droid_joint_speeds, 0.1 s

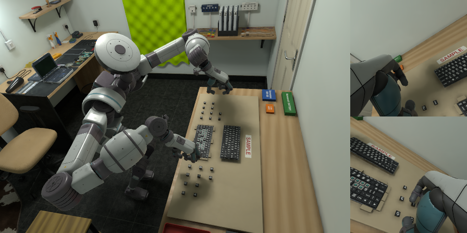R joints 105 87 -53 136 69 -80 57, 588 -376 83, 1 0 -100, 99 -13 1, 25, tips 24 24 134, 25 85 135, 9 54 93. L joints 142 37 -83 115 72 -93 78, 709 32 185, 0 0 -100, -100 -3 0, 25, tips 24 -24 134, 26 -85 135, 8 -54 93. Torso joints 266. Camera 780 -1047 964, -24 72 -65, 97 21 -11

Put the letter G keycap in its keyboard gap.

[-0.06, 0.04, -0.03, 0.02, -0.05, 0.08, 0.02, 0.89, 0.001, 0.032, -0.003, 0.005, 0.016, 0.001, 0.000, 0.000, 0.000, -0.16, -0.05, -0.09, 0.07, -0.20, 0.02, 0.18, 0.88, 0.002, -0.033, -0.003, -0.003, -0.017, 0.001, 0.000, 0.000, 0.000, 0.001]
